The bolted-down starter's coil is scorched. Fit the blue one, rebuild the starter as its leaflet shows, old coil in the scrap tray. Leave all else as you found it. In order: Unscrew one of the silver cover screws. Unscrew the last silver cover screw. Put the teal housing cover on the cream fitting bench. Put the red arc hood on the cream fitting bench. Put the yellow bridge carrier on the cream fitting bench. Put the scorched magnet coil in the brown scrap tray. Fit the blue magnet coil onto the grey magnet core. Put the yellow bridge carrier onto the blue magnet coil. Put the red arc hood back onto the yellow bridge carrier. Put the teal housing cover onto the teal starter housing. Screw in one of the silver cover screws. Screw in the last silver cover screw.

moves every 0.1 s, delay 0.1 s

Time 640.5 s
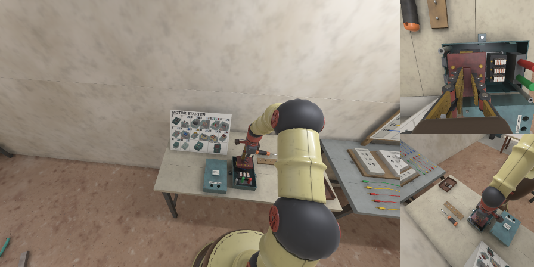C548 R571714390500600500489500401015e559567323

R500507499
R501502499
R501499499
R500496499
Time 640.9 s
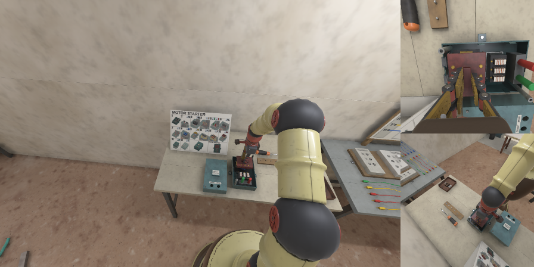C548 R571714389500600500489500401015e559566321

hold
hold
R500496499500500499511
hold
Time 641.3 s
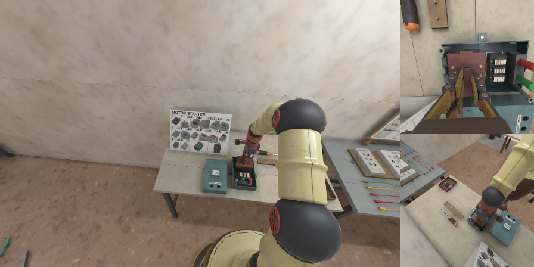C548 R571714388500600500489500401015e558565319

hold
hold
hold
hold
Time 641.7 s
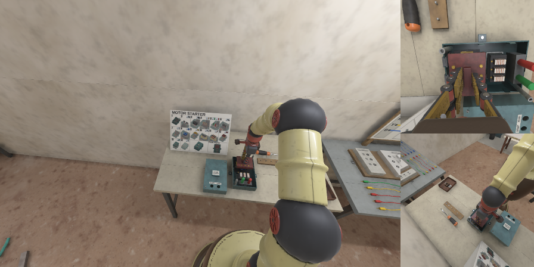C548 R571713388500600500489500401026e558565319

R500500499
hold
hold
hold
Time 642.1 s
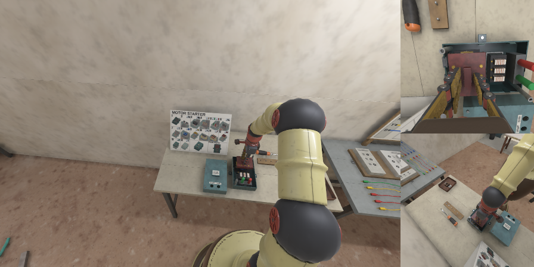C548 R571714388500600500489500401026e558565319

R500492498500500500530
R499485498
R493473496
R483467493
R463472487
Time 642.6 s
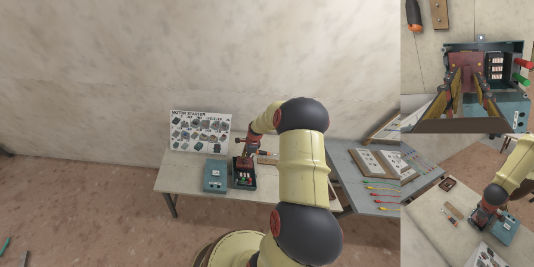C548 R569707387500600500489500401032e556560314

R445485480
R435495476
R434498476
R436503476500499501500
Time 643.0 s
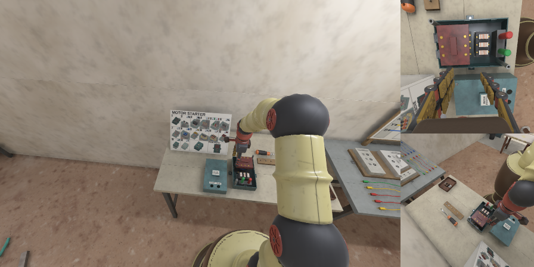C548 R547701380501600500489500401056e544554308

R440509477
R455520482
R472527489
R488527494
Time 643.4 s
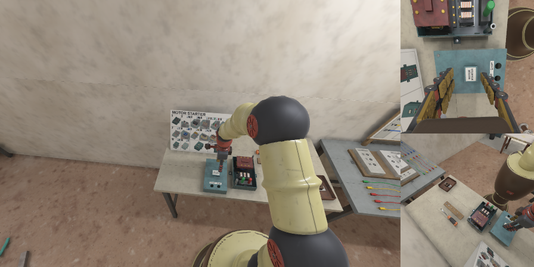C548 R526706373501600500490501401056e536556308

R497520498
R501511499
R501506498
R501502499
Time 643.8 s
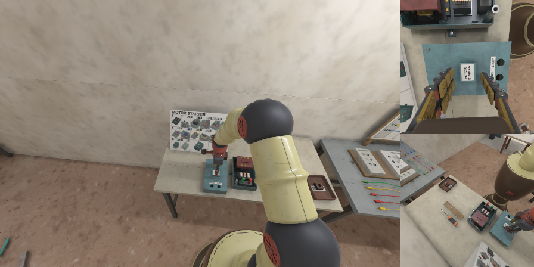C548 R524714371500600500490500401056e534560311

hold
hold
hold
hold
hold
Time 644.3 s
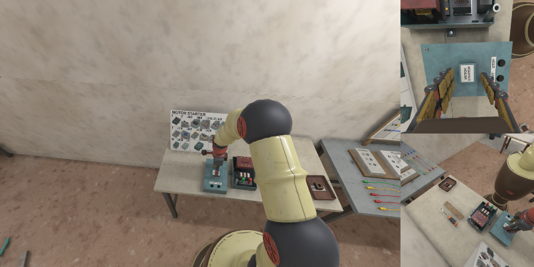C548 R524715372500600500490500401056e535560312

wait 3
R502504499
R502510498500501500500
R501513498
R501512499
R501509499
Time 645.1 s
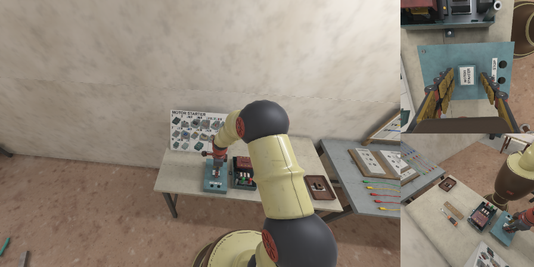C548 R524719372500600500489500401056e534563314

R501506499
hold
hold
hold
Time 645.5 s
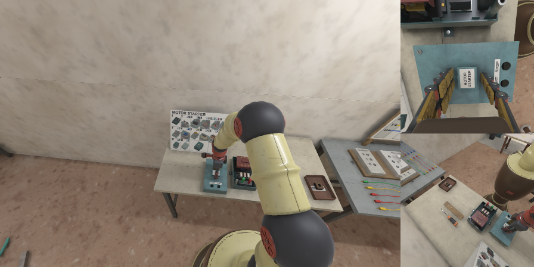C548 R524722372500600500489500401056e534564315

hold
R501499499500500500470
hold
hold
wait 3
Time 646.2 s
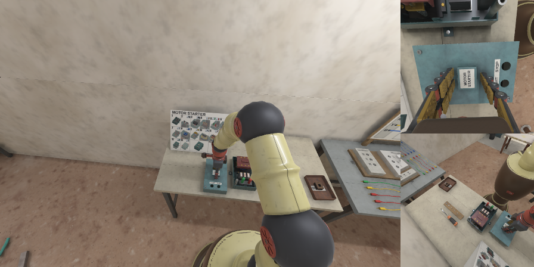C548 R524722372500600500489500401049e534564315

hold
hold
hold
hold
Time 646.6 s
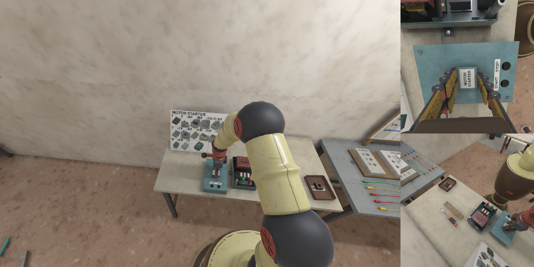C548 R524722372500600500489500401040e534564315

hold
hold
R501492499
R501484499
R501467500
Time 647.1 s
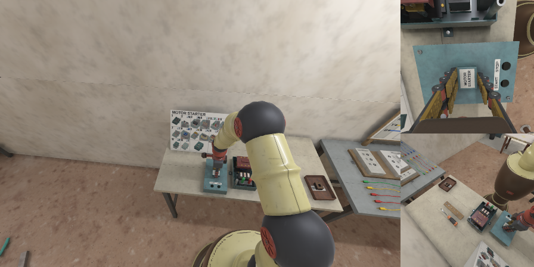C548 R524720371500600500489500401039e534563314

R501451499
R503437500
R509433501
R527441504500500501500
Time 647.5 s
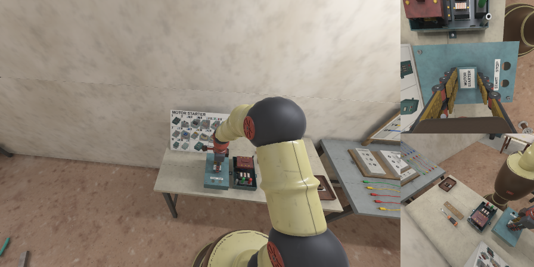C548 R526698371500600500489500401039e537551301

R547456506
R562476507
R569490508
R570500507
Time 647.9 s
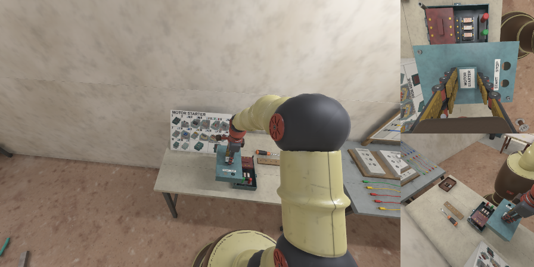C548 R547687375498600500489500401039e547546297

R567504507
R552514505
R534523503
R515529501
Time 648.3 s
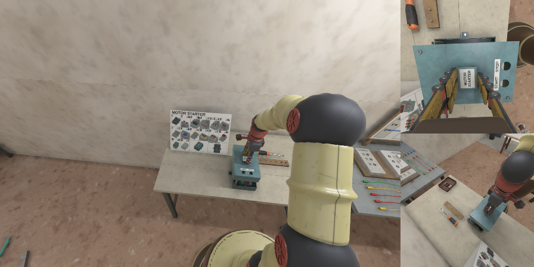C548 R568693377499600500489500401039e555551302

R505527500
R500522499
R499515499
R499510499
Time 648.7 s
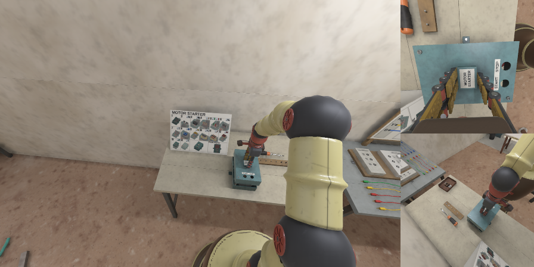C548 R570704377500600500489500401039e557555308

R500505499
R500501500
hold
hold
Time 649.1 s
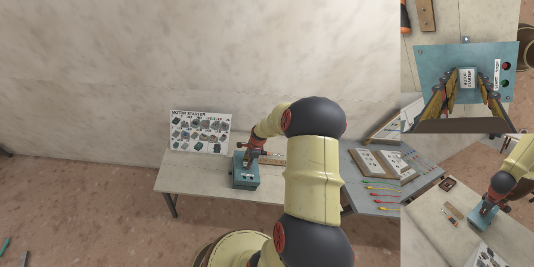C548 R570706377500600500489500401039e557557309

hold
hold
hold
R499497499
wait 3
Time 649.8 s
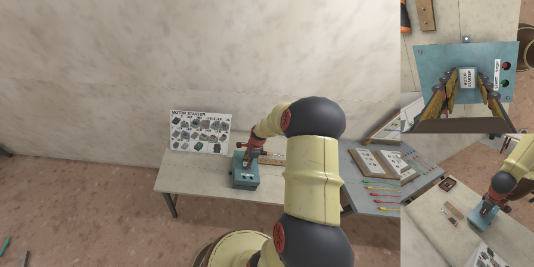C548 R570706377500600500489500401039e557557309

R500501498
R500504498
R500505499
R500504500
hold
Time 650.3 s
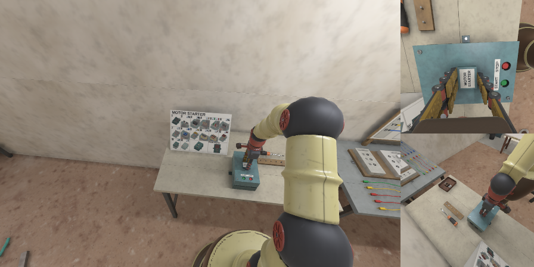C548 R570708377500600500489500401039e557558311

hold
hold
hold
R500500499
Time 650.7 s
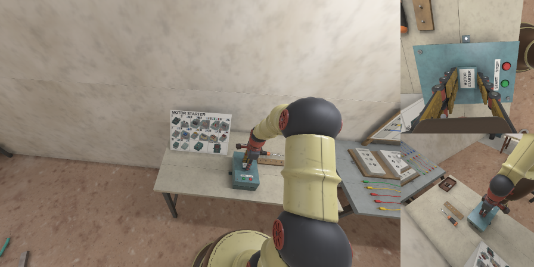C548 R570709377499600500489500401039e557558311

R499503499
R499503499
hold
hold
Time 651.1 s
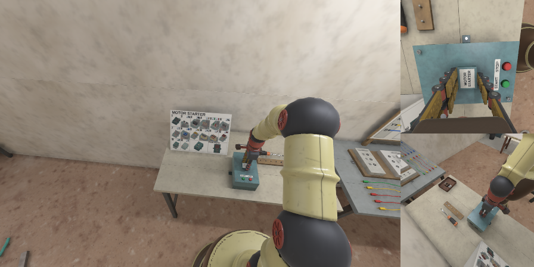C548 R570710377500600500489500401039e557559312

R500501499500500500512
R500500499
hold
hold
hold
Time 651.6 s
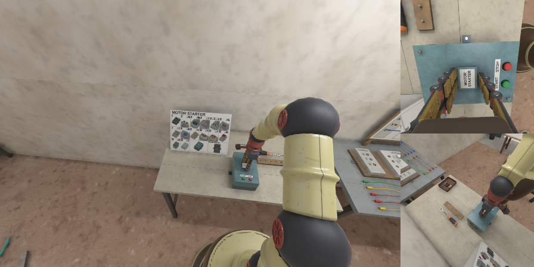C548 R570710377500600500489500401051e557559312

hold
hold
hold
R500493498500500500466
R500487498500498500500
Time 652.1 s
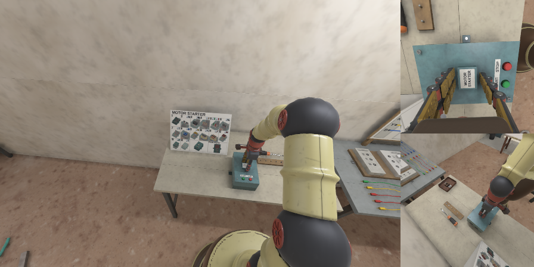C548 R570710377500600500489500401052e557559311

R499484497500485500500
R497485495500468500500
R494488491500454500500
R492491487500446500500
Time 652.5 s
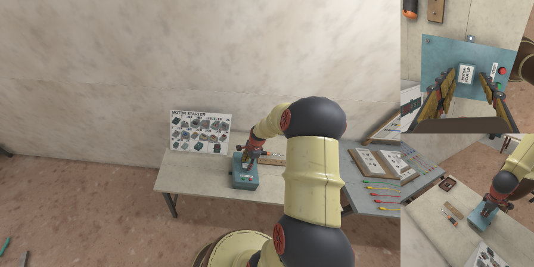C548 R568704375500600501528500404051e556555307

R490494485500442500500
R490495485499440501500
R490497485499440500500
R490498485500440500500
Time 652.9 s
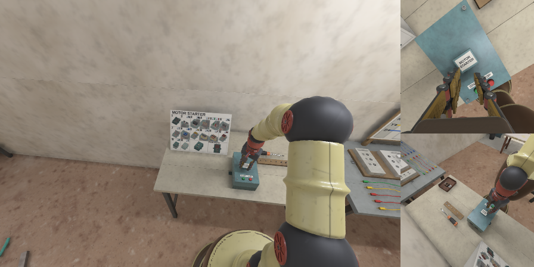C548 R564703370500600500590500456020e554552303

R489499484500440500500
R490498484500441501500
R490499484500441501500
R490499485500440500500
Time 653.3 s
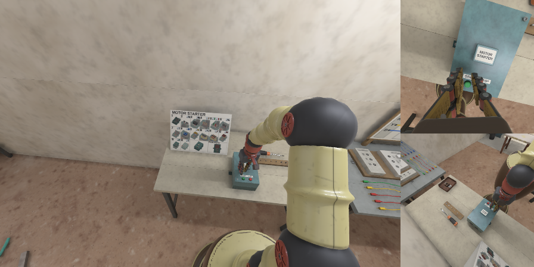C548 R560703364500600501592500538017e552550299

R490501485500440500500
R490502485500441500500
R491505485499443500500
R493506488500448500500
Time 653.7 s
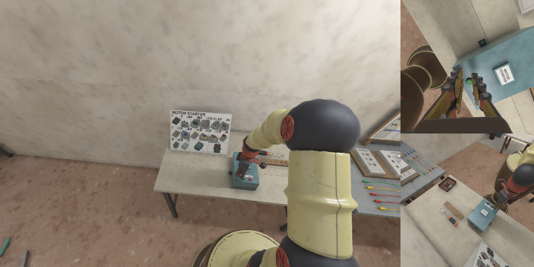C548 R556704358500600500534500594018e550549297

R496508492500460500500
R498509496500473501500
R500509499500486501500
R501509499
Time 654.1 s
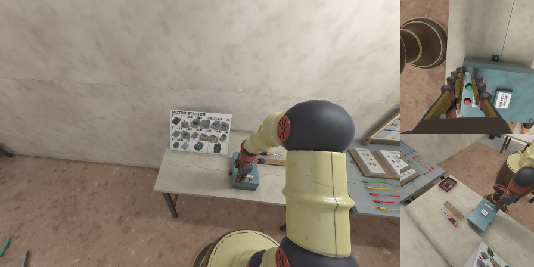C548 R554708356500600500491500600018e550551299

R501507498
R500504498
hold
hold
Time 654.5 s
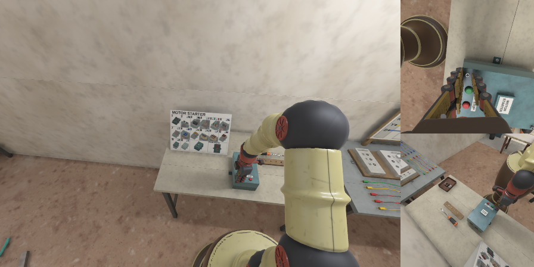C548 R554710356500600500491500600017e550552301

R500500500500500500491
R500500500500500500491
R500499500500500500491
hold
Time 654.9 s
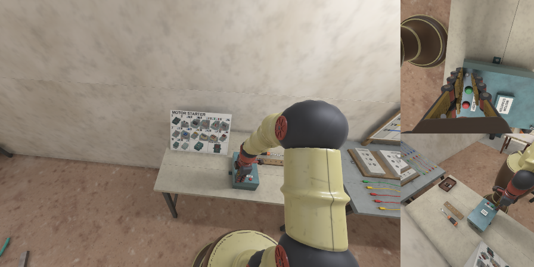C548 R554710356500600500491500600017e550552301

hold
R501499498500501500486
R501499499
hold
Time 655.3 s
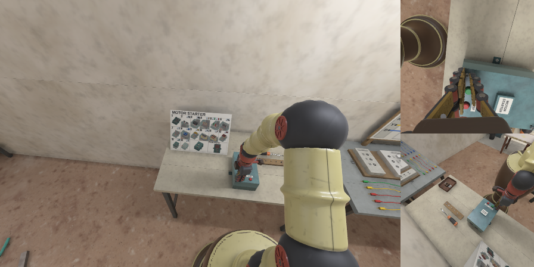C548 R555711356500600500492500600009e550552301

hold
hold
hold
hold
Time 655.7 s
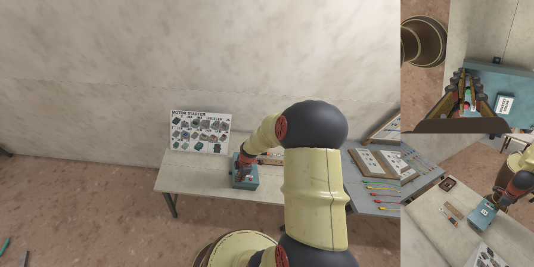C548 R555711356500600500492500600008e550552301

R501499498500513500500
R500499497500537500500
R500499496500555499500
R499499496500562499500
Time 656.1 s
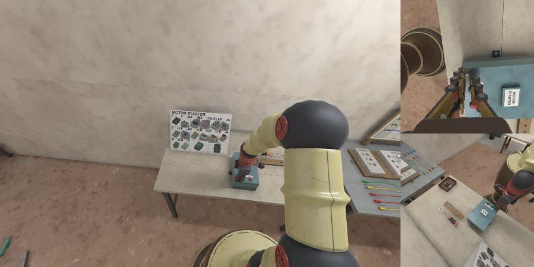C548 R554711356500600500535500594008e550552300

R499499496500563500500
R498499497500564500500
R497499497500564500500
R497499498500564500500
